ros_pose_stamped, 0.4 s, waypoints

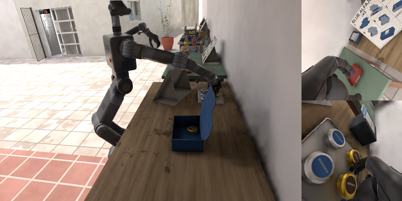R 626 -360 24, 24 -24 -94, 71 71 0, 69, tips 15 6 124, 23 90 126, 6 89 125, -10 40 65, -21 39 59. L 427 312 341, 22 14 -97, -57 82 -1, 44, tips 15 -17 124, 23 -76 125, 6 -76 125, -10 -40 67, -21 -39 59. Base. Camera -364 -1472 664, 33 85 -42, 91 -40 -8
right_pose: {position: {x: 0.6264, y: -0.3604, z: 0.0238}, orientation: {x: 0.377, y: 0.910, z: -0.067, w: 0.158}}
right_gripper: {position: 0.0687}
right_thumb: {thumb_x: 0.0152, thumb_y: 0.0061, thumb_z: 0.1244}
right_index: {index_x: 0.0233, index_y: 0.0901, index_z: 0.1255}
right_middle: {middle_x: 0.0062, middle_y: 0.0895, middle_z: 0.1252}
right_ring: {ring_x: -0.0100, ring_y: 0.0399, ring_z: 0.0653}
right_little: {little_x: -0.0214, little_y: 0.0387, little_z: 0.0591}
left_pose: {position: {x: 0.4274, y: 0.3119, z: 0.3407}, orientation: {x: -0.296, y: 0.946, z: 0.037, w: 0.126}}
left_gripper: {position: 0.0438}
left_thumb: {thumb_x: 0.0148, thumb_y: -0.0174, thumb_z: 0.1242}
left_index: {index_x: 0.0234, index_y: -0.0760, index_z: 0.1254}
left_middle: {middle_x: 0.0063, middle_y: -0.0764, middle_z: 0.1253}
left_ring: {ring_x: -0.0096, ring_y: -0.0403, ring_z: 0.0666}
left_little: {little_x: -0.0209, little_y: -0.0389, little_z: 0.0592}
base: {forward: 0.0000, left: 0.0000, turn_left: 0.000}

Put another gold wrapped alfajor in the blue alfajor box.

right_pose: {position: {x: 0.6262, y: -0.3606, z: 0.0223}, orientation: {x: 0.377, y: 0.910, z: -0.067, w: 0.159}}
right_gripper: {position: 0.0615}
right_thumb: {thumb_x: 0.0152, thumb_y: 0.0093, thumb_z: 0.1244}
right_index: {index_x: 0.0233, index_y: 0.0856, index_z: 0.1255}
right_middle: {middle_x: 0.0062, middle_y: 0.0839, middle_z: 0.1252}
right_ring: {ring_x: -0.0100, ring_y: 0.0400, ring_z: 0.0658}
right_little: {little_x: -0.0214, little_y: 0.0387, little_z: 0.0601}
left_gripper: {position: 0.0441}
left_thumb: {thumb_x: 0.0147, thumb_y: -0.0178, thumb_z: 0.1242}
left_index: {index_x: 0.0234, index_y: -0.0757, index_z: 0.1253}
left_middle: {middle_x: 0.0063, middle_y: -0.0762, middle_z: 0.1253}
left_ring: {ring_x: -0.0096, ring_y: -0.0404, ring_z: 0.0664}
left_little: {little_x: -0.0214, little_y: -0.0389, little_z: 0.0587}
base: {forward: 0.0001, left: 0.0001, turn_left: 0.000}
